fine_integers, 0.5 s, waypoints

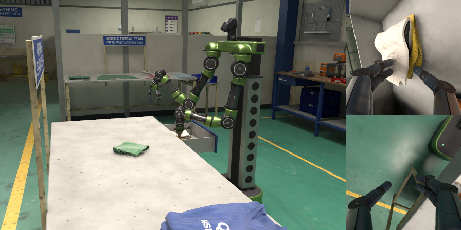R 484 -488 903, 0 0 -100, -53 85 0, 50, tips 0 -34 145, 12 33 146, -12 33 147. L 407 -58 700, -22 -68 -70, 22 66 -72, 42, tips 0 30 146, 12 -29 147, -12 -29 146. Base. Camera 1231 2202 1441, -31 -92 -23, -95 32 1
48371,-48805,90251,-8671,30137,32,5048,0,-3431,14522,1152,3338,14629,-1151,3315,14659,40676,-5835,70044,-4347,-27544,11669,4217,0,3015,14580,1151,-2913,14666,-1152,-2911,14636,0,0,0

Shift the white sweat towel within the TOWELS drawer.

48362,-48783,90269,-8671,30136,33,5025,0,-3455,14526,1152,3411,14633,-1152,3385,14661,40894,-5282,69433,-4347,-27539,11672,2437,0,1927,14581,1151,-2010,14663,-1151,-2157,14632,-11,-4,1
